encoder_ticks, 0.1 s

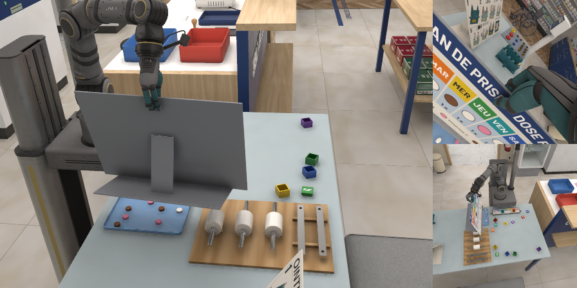R joints 87 11 58 78 -35 81 62, 363 -309 1219, 1 13 -99, -4 -99 -13, 0, tips 14 32 104, 18 43 105, 6 43 103. Torso joints 582. Base. Camera 672 -1236 1682, -15 84 -51, 99 15 -5
3042,2178,2709,2938,1645,2972,2757,0,14,32,104,18,43,105,6,43,103,582,0,0,2048

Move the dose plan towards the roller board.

3041,2179,2710,2934,1644,2975,2756,0,19,64,86,15,24,96,4,34,98,582,-8,-51,2049
